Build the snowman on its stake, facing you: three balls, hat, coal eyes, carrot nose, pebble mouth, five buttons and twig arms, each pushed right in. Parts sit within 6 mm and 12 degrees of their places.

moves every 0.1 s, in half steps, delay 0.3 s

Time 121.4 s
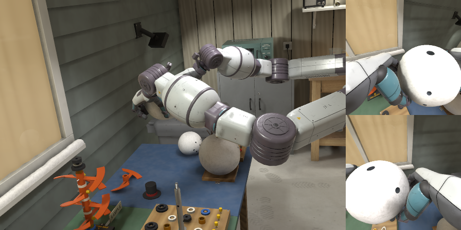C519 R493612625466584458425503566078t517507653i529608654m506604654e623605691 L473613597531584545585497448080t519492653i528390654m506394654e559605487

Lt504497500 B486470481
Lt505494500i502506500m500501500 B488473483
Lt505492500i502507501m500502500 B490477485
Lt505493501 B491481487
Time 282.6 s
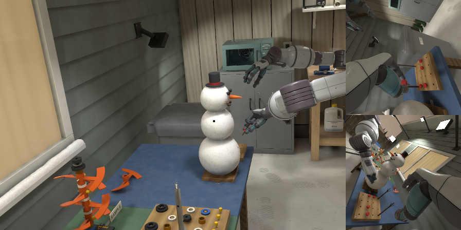C519 R605641784446583483445450433078t521509653i530607654m506607654e756627815 L583687713423564501511514402007t521461653i523423655m509445579e610608580

L500462439498512540500e518496434
L500466436497512538500e521496431
L498468435498512537500e523496429
L495468435498512537500e526496426
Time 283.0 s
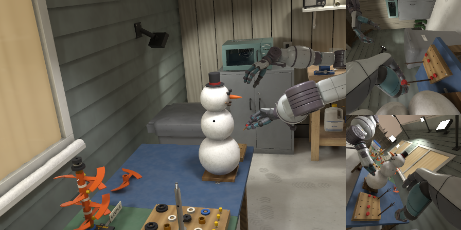C519 R605641784446583483445450433078t521509653i530607654m506607654e756627815 L584678701409542508498514401007t521461653i523423655m509444579e612607568

L494466437498512540500e529496426
L495466435498512540500e532496428
L495466435497512538500e535492428
L491466437498512537500e536490430
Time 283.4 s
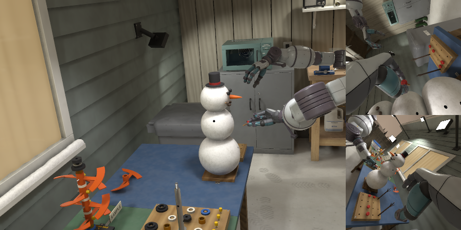C519 R605641784446583483445450433078t521509653i530607654m506607654e756627814 L583669689403517516486511402007t521461653i523423655m509444579e617606553

L483466440498512537500e538498431
L472470446498512537500e542512432
L460480470498508526500e527514460
L453488494499504513500e507504493
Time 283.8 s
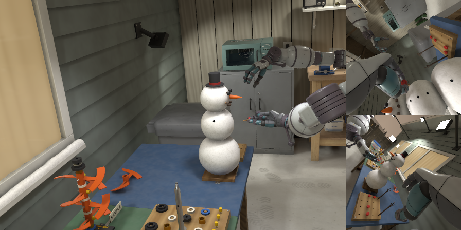C519 R605640784446583483445450433078t521509653i530607654m506607654e756627814 L582661677403492524475505403007t521461653i523423655m509444579e625604538

L462496508e493498510
L476502508
L487500505501500501500
hold
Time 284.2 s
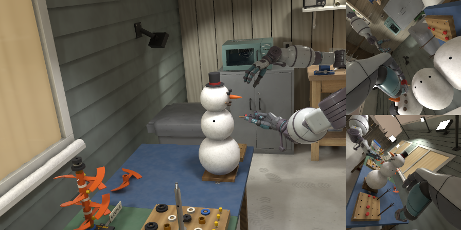C519 R605640783446583483445450433078t521509653i530607654m506607654e756627814 L574656672407478529470500405007t521461653i523423655m509444579e627605534

hold
hold
hold
hold
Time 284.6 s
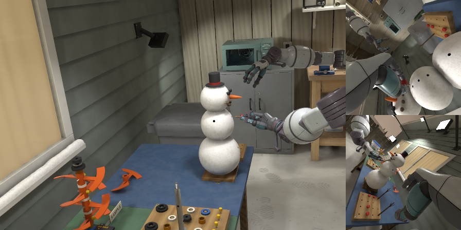C519 R605641784446583483445450433078t521509653i530607654m506607654e756627815 L572656672407477529470500405007t521461653i523423655m509444579e627606535

L497500500
L492500500499502499500
L487500499499504499500
L487498499500506497500
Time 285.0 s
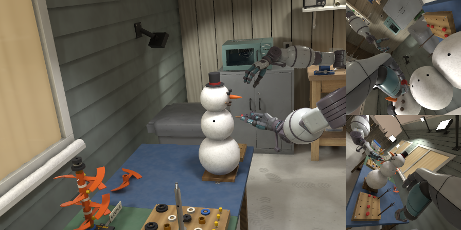C519 R605641784446583483445450433078t521509653i530607654m506607654e756627815 L572656672407477529470500405007t521461653i523423655m509444579e627606535

L489500500
L489498500
L489500503500502500500
L489500503
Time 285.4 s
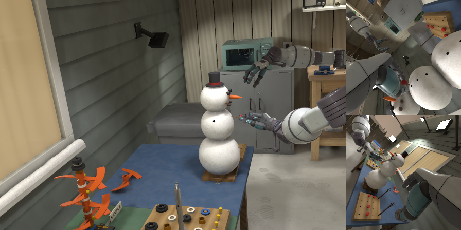C519 R605641784446583483445450433078t521509653i530607654m506607654e756627815 L569656672408478532467500405007t521461653i523423655m509444579e627605534

L489500503
L490500502
L492500503
L492500503
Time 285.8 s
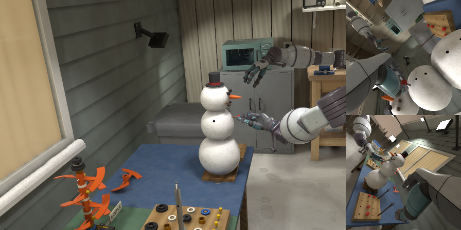C519 R605641784446583483445450433078t521509653i530607654m506607654e756627815 L567656673408478533466500406007t521461653i523423655m509444579e627605535

L493500502e495494506
L494500500
hold
hold
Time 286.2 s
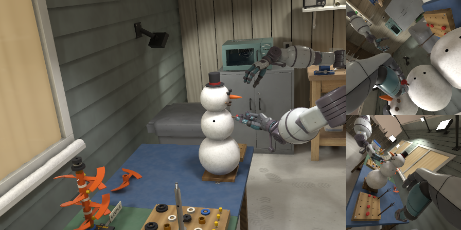C519 R605641784446583483445450433078t521509653i530607654m506607654e756627815 L565656674408478533466500406007t521461653i523423655m509444579e626605536

Lt502490497
hold
L493500502
L487500505
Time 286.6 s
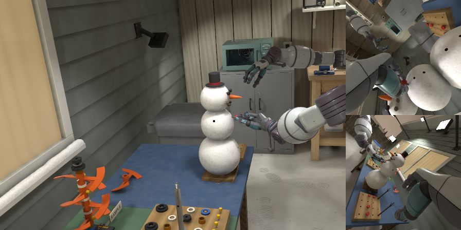C519 R605641784446583483445450433078t521509653i530607654m506607654e756627815 L565656674408478533466500406007t521461653i523423655m509444579e626604536

L483500506
L485502505t501493498i501508498
Lt500498499i500503499
L496502502t500501500i500499500
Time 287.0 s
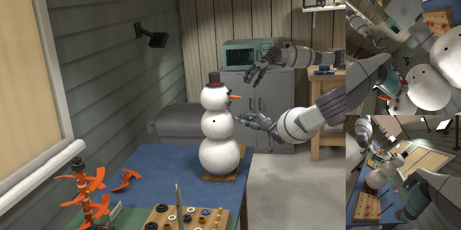C519 R605641784446583483445450433078t521509653i530607654m506607654e756627815 L563656674408478533466500406007t521461653i523423655m509444579e625604537

hold
Lt500501500i500499500
Li500499500
Lt500503500i499497500
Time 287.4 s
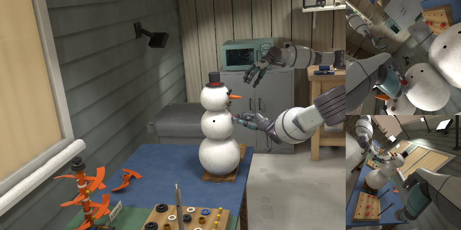C519 R605641784446583483445450433078t521509653i530607654m506607654e756627815 L561657675408478533466500406009t521462653i523421655m509444579e625604538

Lt500505500i499495499m500502503
Lm500501504
Li500498500m500502509
Lm500501509
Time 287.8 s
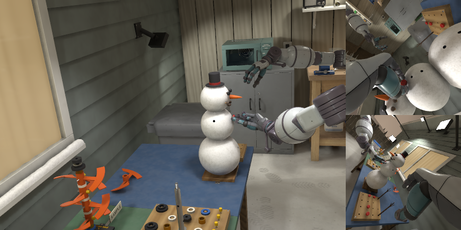C519 R605641784446583483445450433078t521509653i530607654m506607654e756627815 L561657675408478533466500406012t521464653i523419655m509444579e625605538

L500502500m500500508
Lm500499505
L500502500m500500503
L504502498
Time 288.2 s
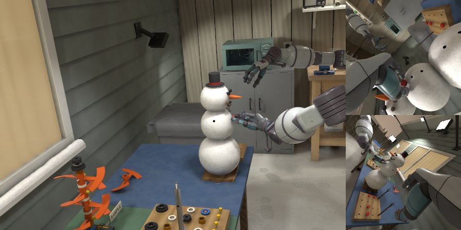C519 R605641784446583483445450433078t521509653i530607654m506607654e756627815 L561657675408478533466500406016t521467653i523416655m509446588e625605538

L517502494
L531500488e511496486
L522496477
L505494469
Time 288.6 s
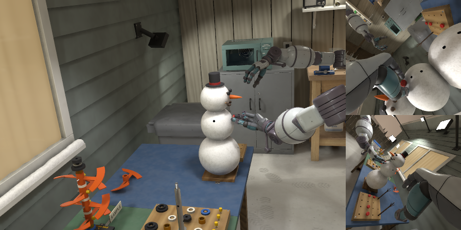C519 R605641784446583483445450433078t521509653i530607654m506607654e756627815 L562657674408479533466500406016t521468653i523416655m509446592e625605537

L492500465
L488500472
L487496485
L489498497
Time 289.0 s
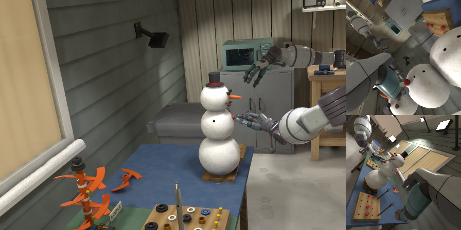C519 R605641784446583483445450433078t521509653i530607654m506607654e756627814 L565657670408479533466500406016t521468653i523416655m509446592e629604532

hold
L497500503
hold
hold
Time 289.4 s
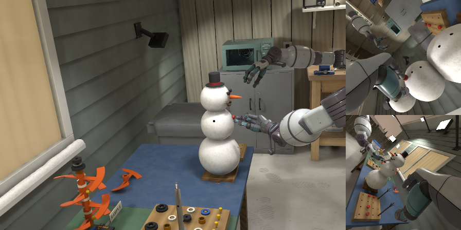C519 R605641784446583483445450433078t521509653i530607654m506607654e756627814 L563656667408478533466500406016t521468653i523416655m509446592e629603531

hold
L528504502498498496500t501501501i500499500e501498496
L554508510500496492500e501500496
L559518537501492479500t500501500e488508519
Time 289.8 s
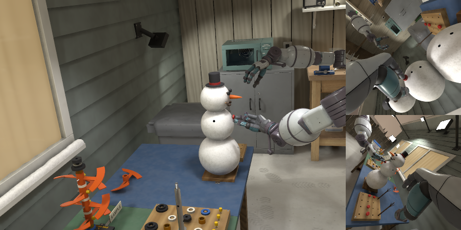C519 R605641784446583483445450433078t521509653i530607654m506607654e756627814 L563656667408478533466500406016t521468653i523416655m509446592e629603531

L540524565501490470500e469510550
L528530584500488465500e455510573
L525534587500486462500e453510582
L524532586500486462500e454508586
